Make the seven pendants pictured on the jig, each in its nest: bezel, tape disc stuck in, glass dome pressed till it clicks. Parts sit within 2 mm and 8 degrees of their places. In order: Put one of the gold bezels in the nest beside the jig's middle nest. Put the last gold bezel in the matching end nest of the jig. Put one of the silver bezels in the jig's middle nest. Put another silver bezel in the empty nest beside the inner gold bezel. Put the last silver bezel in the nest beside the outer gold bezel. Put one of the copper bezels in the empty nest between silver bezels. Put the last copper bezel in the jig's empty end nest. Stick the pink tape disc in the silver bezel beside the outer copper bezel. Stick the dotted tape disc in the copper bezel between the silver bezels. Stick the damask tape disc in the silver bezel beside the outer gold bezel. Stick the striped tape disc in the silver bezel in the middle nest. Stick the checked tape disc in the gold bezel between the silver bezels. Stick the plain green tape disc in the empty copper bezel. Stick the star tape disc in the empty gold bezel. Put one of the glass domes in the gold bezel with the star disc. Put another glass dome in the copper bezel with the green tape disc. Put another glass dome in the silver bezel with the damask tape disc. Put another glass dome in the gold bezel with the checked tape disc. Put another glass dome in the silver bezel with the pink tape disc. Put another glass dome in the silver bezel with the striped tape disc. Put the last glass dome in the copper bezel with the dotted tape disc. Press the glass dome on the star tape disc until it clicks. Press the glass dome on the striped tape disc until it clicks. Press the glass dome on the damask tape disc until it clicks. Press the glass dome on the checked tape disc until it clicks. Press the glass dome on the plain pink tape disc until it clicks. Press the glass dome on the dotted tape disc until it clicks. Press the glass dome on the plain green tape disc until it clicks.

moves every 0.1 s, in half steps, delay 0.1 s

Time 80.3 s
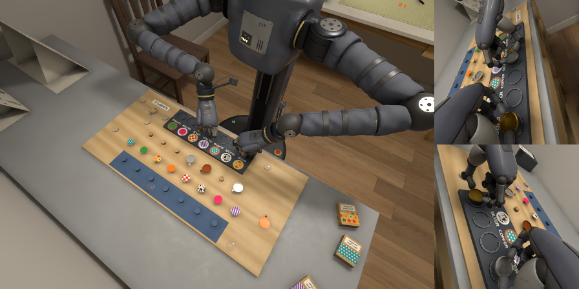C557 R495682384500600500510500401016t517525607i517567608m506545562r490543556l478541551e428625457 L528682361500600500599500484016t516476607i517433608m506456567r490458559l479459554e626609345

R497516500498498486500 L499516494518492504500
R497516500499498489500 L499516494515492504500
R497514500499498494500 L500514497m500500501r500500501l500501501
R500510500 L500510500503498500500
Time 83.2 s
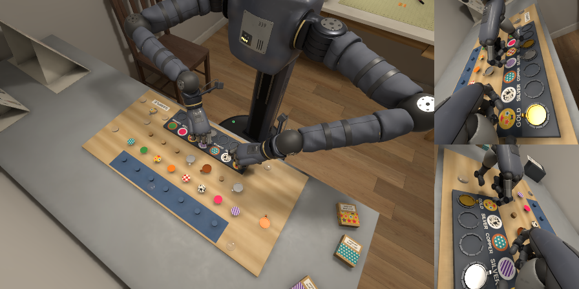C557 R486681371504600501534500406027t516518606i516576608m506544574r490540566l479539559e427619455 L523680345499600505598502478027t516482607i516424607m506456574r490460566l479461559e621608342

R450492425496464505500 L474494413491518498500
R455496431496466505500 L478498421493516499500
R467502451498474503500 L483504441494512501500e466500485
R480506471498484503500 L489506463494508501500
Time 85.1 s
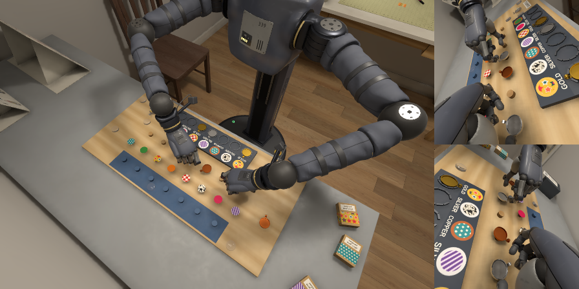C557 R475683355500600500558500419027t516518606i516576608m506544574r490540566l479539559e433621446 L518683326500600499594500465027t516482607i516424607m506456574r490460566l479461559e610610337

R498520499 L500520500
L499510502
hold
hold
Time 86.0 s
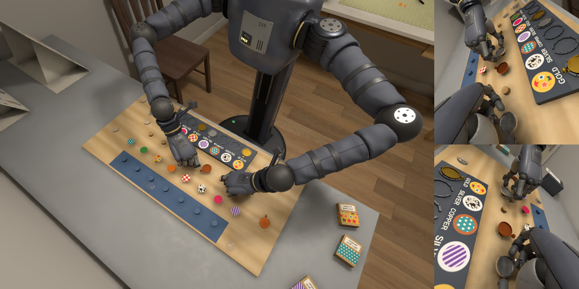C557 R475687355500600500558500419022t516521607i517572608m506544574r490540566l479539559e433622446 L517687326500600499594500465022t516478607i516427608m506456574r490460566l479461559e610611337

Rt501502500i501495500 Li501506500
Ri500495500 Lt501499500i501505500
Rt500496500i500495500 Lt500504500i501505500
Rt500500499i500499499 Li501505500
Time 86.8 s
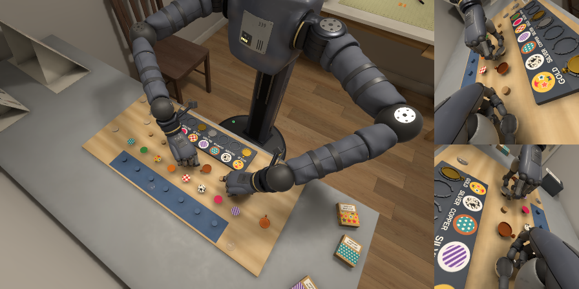C557 R475687355500600500558500419017t517524607i517567608m506544572r490540564l479539557e433622446 L517687326500600499594500465017t517477607i517434608m506456573r490460565l478461558e610611337

R500484503m500500497r500500497l501501498 L500488500t500496498m500500497r500500497l501499497
R500476513499504502500m500500497l501501498 L500482500m500500497r500500497
R499476527499510502500m500500497r500500497l501501498 L500478503m500500497r500500497l500500498
R496482553502518501500m500500497l500500498 L499480517500496500500m500500497r500500497l500500498
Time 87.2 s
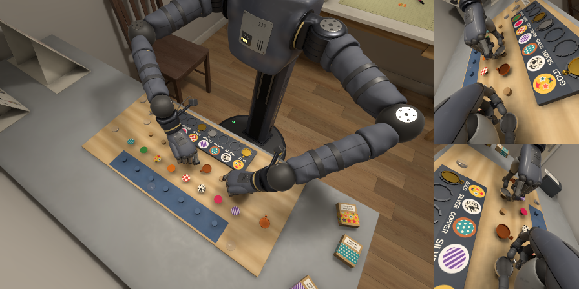C557 R475683357500600499556500417016t517524607i518567608m506544568r490540561l479540555e431619449 L518684326500600500594500465016t517476607i518433609m506456569r490460561l479460555e611610337

R497488574503524500500m500500497r500501497l500500498 L498486534500490500500
R497494587500528500500 L500490564500482500500m500500497r500499497l500499498
R496496592498530499500m500501497l500501498 L499490591501474498500
R498496590501530498500 L499490604500470500500m500500497l500499498
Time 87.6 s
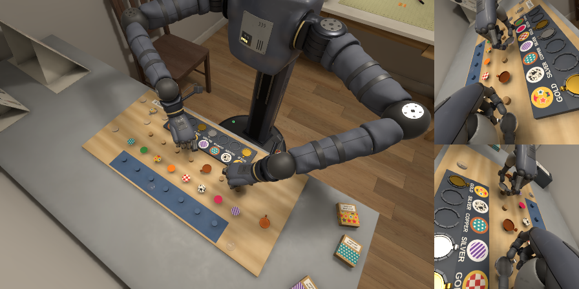C557 R474681373499600500540500408016t517524607i518567608m506544565r490541558l479540553e423615464 L518681336500600500597500475016t517476607i518433609m506456565r490460558l479460553e615608339

R498496586501530498500r499501499 L498492606500468500500
R498498583500530500500 L498496603502468501500m500499498r499499499l500499499
R496500579502528501500e486506566 L497500600502470501500
R497502562503522500500r500501499 L498502577500476500500
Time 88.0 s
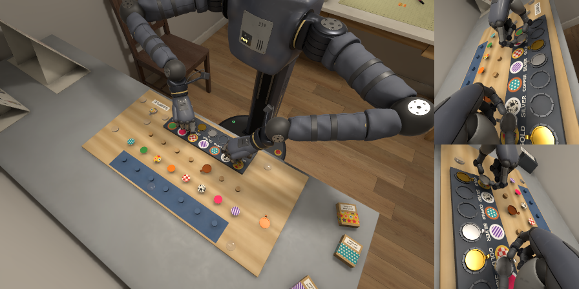C557 R474680391500600499519499402017t517524607i518567608m506545563r490542557l478541551e420617479 L517680359500600500600500497017t517476607i518433609m506455563r490459556l478458551e615609339

R499506540501514498500 L497504549500482500500t499497498r500498499
R501508518 L498510522
R499508504502502501500 L499510507
R500506500 L500506500
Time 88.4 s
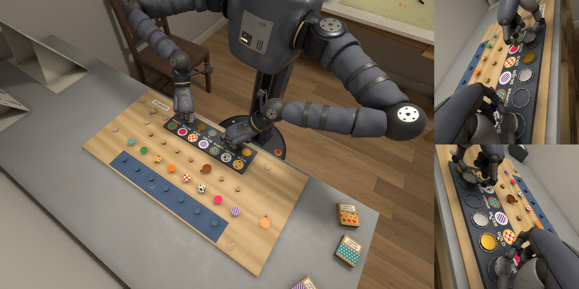C557 R474681399500600500510500400017t517524607i518567608m506545563r490542556l478541551e419618484 L517681368500600500600500508017t517476607i518433609m506455562r490457556l478458551e612612338

hold
hold
R500510500499502494500 L498510499
R498518499497504490500 L498518499
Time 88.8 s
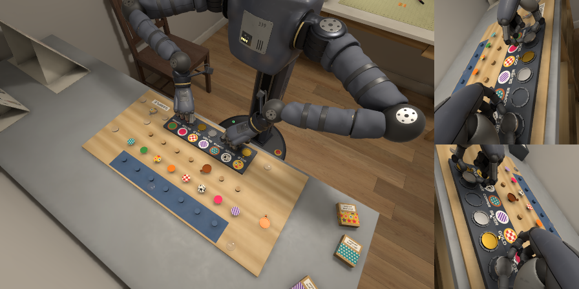C557 R474682399500600500510500400017t517524607i518567608m506545563r490542556l478541551e419619484 L517682368500600500600500508017t517476607i518433609m506455562r490457555l478458551e612612338

R498518499499504492500 L498518499
R498514499 L498514499
R500508500 L500510500
R500504500 L502506501500498500500
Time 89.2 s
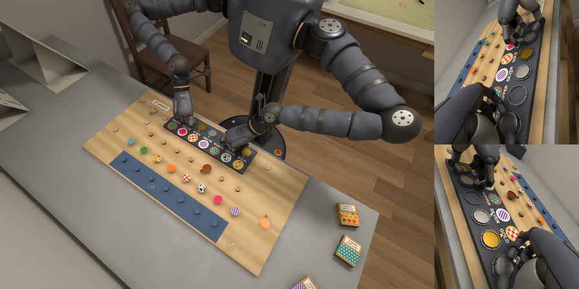C557 R473686399505600500507499400017t517524607i518567608m506545563r490542556l478541551e420621485 L517686368500600500600500508017t517476607i518433609m506455562r490457555l478458551e611614338

R500502500
R500502500
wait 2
Rt500501499i500497499 Lt499498499i500503499
Rt500500501i500499500 Lt500501500i500501500
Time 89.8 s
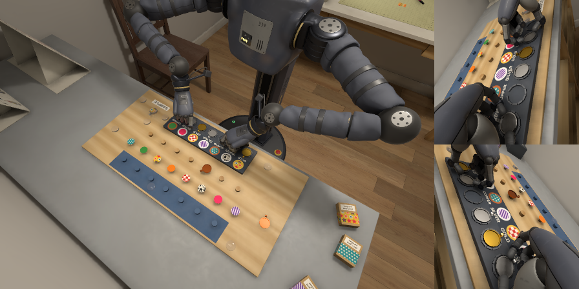C557 R474686398505600500507499400017t517524607i518567608m506545563r490542556l478541551e420622485 L517686368500600500600500508017t517476607i518433608m506455562r490457555l478458551e611614338

Rt500498500i500502500 Lt500502500i500498500
Rt500497500i500503500 Lt500503500i500497500
Rt500495501i500505500 Lt500504500i500495500
Rt499493501i499508500m500499503r500499502l500499502 Lt499507501i499490500m500501503r500501502l500501501
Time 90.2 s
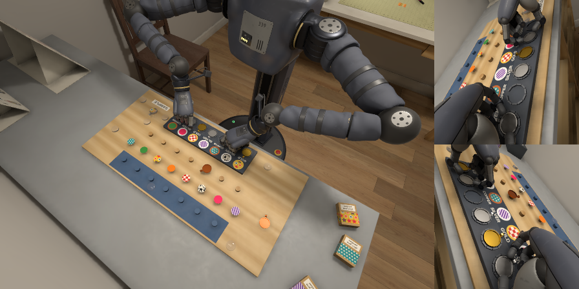C557 R474686398505600500507499400019t517523607i518569608m506545563r490542556l478541551e420622485 L517686368500600500600500508020t517478607i518432608m506455562r490457555l478458551e611614338

Rt498493500i498508500m500499507r500497503l500499504 Lt498506500i498490500m500501507r500504503l501503503
Ri499504499m500498507r500499506l500499503 Lt499503499i499494499m500501509r500501505l500501504
Rt500500499m500500506r500499504l501499505 Lt500499499i499500500m500501507r500501504l500501503
Ri500499500m500500505r500500503 Li500502500m500500505r500500507l500499504
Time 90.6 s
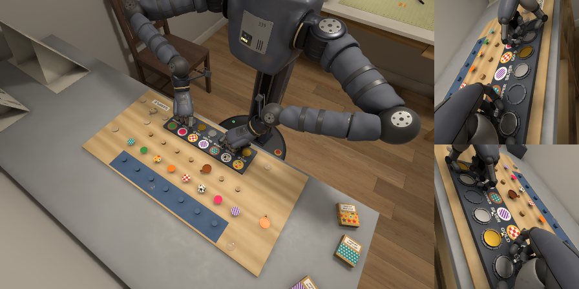C557 R474686398505600500507499400029t515516607i516577608m506543569r490540561l478540555e420622485 L517686368500600500600500508029t516484607i516422608m506457570r490459560l478460554e611614338

Rr500500502l501499504 Lr500501505l501501504
Rt500501500r500500502l500500502 Lr500500504l501501504
R500494500m500500501r500500502 L500494500m500500501
R500486500r500500502l500500501 L500486500r500500501
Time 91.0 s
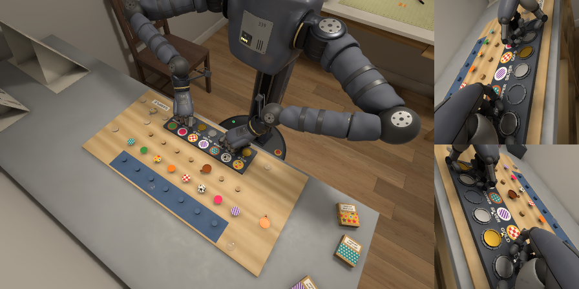C557 R474686398505600500507499400027t516517607i516576608m506543574r490540564l479539559e420622485 L517686368500600500600500508027t516483607i516424608m506456574r490460565l479461559e611614338

R502482494500502500500r500500502 L503482490500506500500
R506482482500504500500 L509482476500514500500
R512484466500506500500 L514488457500522500500
R516490454499508502500 L518492438500530500500
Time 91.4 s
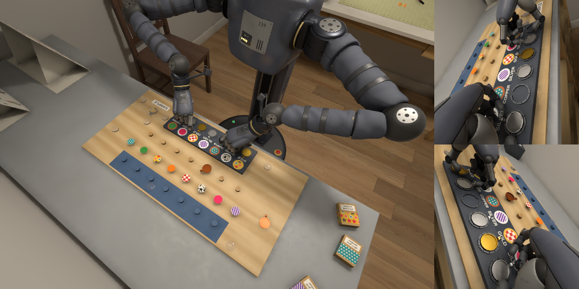C557 R474682396505600499505499400027t516518607i516576608m506543574r490540566l479539560e420621481 L518682365500600499600500501027t516482607i516424608m506457574r490460566l479461559e616610339

R517496447499510502500e512502440 L522496428500534500500e527470508
R518496445502510501500 L521496425500536500500
R519496444502510501500 L521496425500536500500
R519496444500510503500 L523496426500538500500
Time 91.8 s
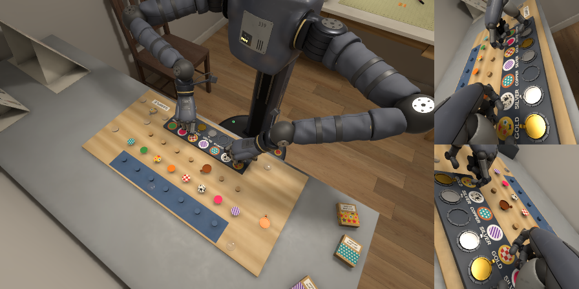C557 R478681384504600500498500400027t516518607i516576608m506543574r490540566l479539560e423621467 L522681349500600499597500477027t516482607i516424608m506457574r490460566l479461559e620606341

R520496439500510503500 L524498422500542500500
R524494427499512502500 L528498407500550500500
R527494417499514502500 L532500392500556500500e460524483
R527496411500516503500e549498416 L535502382500560500500
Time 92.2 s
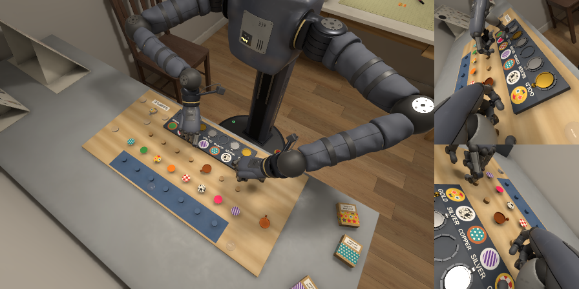C557 R483680370502600499490500401027t516518607i516576608m506543574r490540566l479539560e430623452 L528681330500600499584500446027t516482607i516424608m506457574r490460566l479461559e615609339

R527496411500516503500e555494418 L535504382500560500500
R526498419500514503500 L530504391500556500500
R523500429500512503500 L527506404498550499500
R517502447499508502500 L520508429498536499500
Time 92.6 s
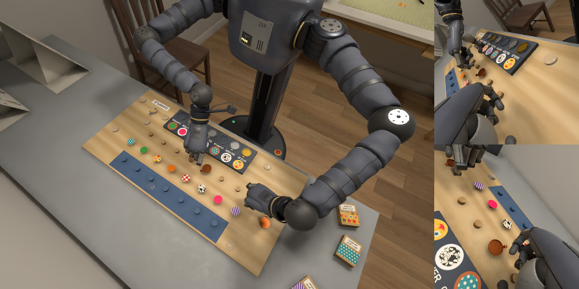C557 R488680352501600501479501402027t516518607i516576608m506543574r490540566l479539560e442623436 L535682306499600501555501416027t516482607i516424608m506457574r490460566l479461559e597613334

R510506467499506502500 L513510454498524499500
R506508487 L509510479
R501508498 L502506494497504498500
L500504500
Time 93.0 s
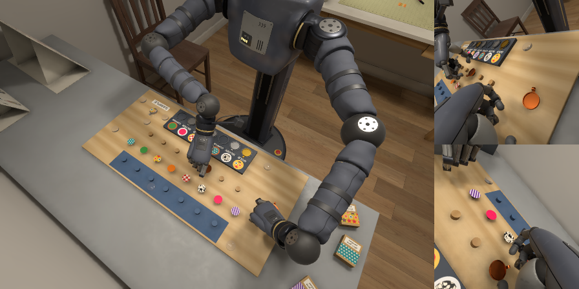C557 R490681345500600501475501403027t516518607i516576608m506543574r490540566l479539560e446624432 L537684298499600501542501409027t516482607i516424608m506457574r490460566l479461559e588615333

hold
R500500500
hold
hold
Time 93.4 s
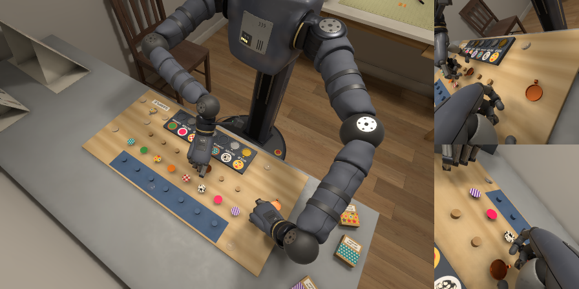C557 R490682345500600500475500403027t516518607i516576608m506543574r490540566l479539560e446624432 L537684298500600500542500409027t516482607i516424608m506457574r490460566l479461559e588615333

L502490501
L503482502
L510478513
L520480526
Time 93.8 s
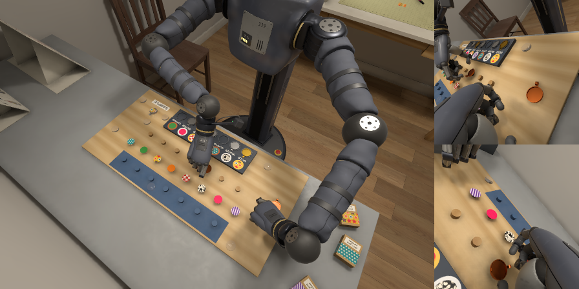C557 R490682345500600500475500403027t516518607i516576608m506543574r490540566l479539560e446624432 L538681299500600500542500409027t516482607i516424608m506457574r490460566l479461559e591613333

L535490546
L544502560
L540516552
L525522536e535496510
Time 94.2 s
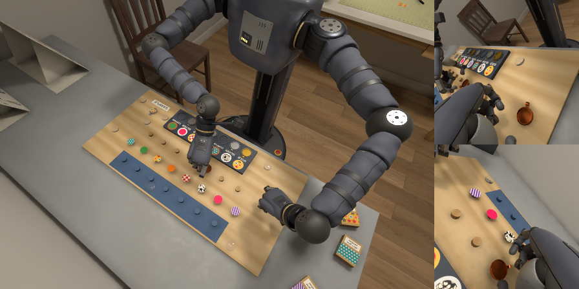C557 R490682345500600500475500403027t516518607i516576608m506543574r490540566l479539560e446624432 L546681309500600499542499409027t516482607i516424608m506457574r490460566l479461559e607612336

L510520516
L502512504
L500506500
hold
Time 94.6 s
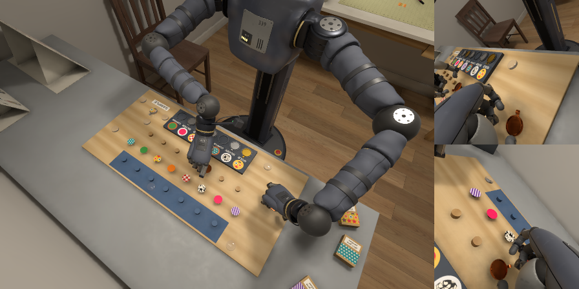C557 R490682345500600500475500403027t516518607i516576608m506543574r490540566l479539560e446624432 L548684311500600500542500409027t516482607i516424608m506457574r490460566l479461559e609612337

hold
R500512500 L500512500
R499524502 L500524500
R499526502 L500526500
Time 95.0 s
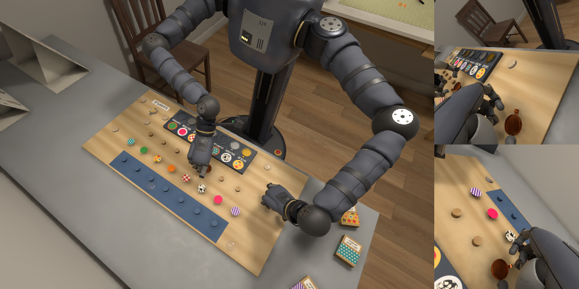C557 R490684345500600500475500403027t516518607i516576608m506543574r490540566l479539560e446625433 L548687311500600500542500409027t516482607i516424608m506457574r490460566l479461559e608613337

R498520499 L498518499
L500510500
hold
hold
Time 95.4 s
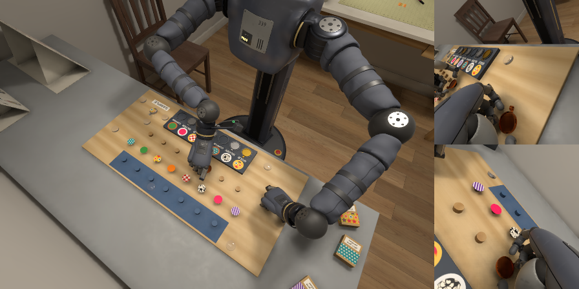C557 R490687345500600500475500403027t516518607i516576608m506543574r490540566l479539560e447627433 L548690311500600500542500409027t516482607i516424608m506457574r490460566l479461559e607614337

hold
Rt501505500i501496500 Lt501495500i501504500
Ri501495500 Li501505500
Ri501495500 Li501505500
Rt500502500i500495500 Li500505500
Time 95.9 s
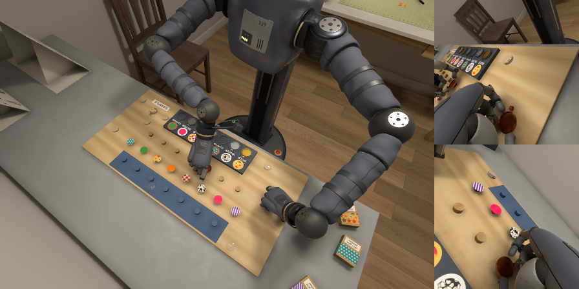C557 R490687345500600500475500403020t517522607i517571608m506543574r490540566l479539560e447627433 L548689311500600500542500409020t517478607i517429608m506457574r490460566l479461559e607614337

Ri500495500 Lt500499500i500505500
Rt500501500i500495500 Li500505500
Rt501503500i501495500 Lt500497500i501505500
Ri500499500 Lt500500499i500501499
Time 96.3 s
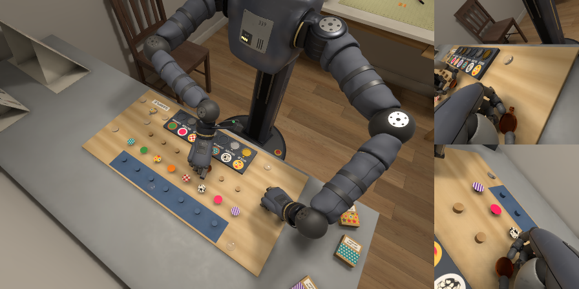C557 R490687345500600500475500403017t517523607i517566608m506543574r490540566l479539560e447627433 L548689311500600500542500409017t517477607i517433608m506457574r490460566l479461559e607614337

Rt500502499i500498499r500500499l500500499 Lt500497498i500503498m500500499r500500499l500500499
Rt500504498i501496498m500500497r500500497l501500497 Lt500496498i500504498m500500497r500500497l500500497
Ri501495498 L500500500i501505499l501500497
R500496500t500505498i501493498m500500497r500500497 L499490502t500496499m500500497r500500497
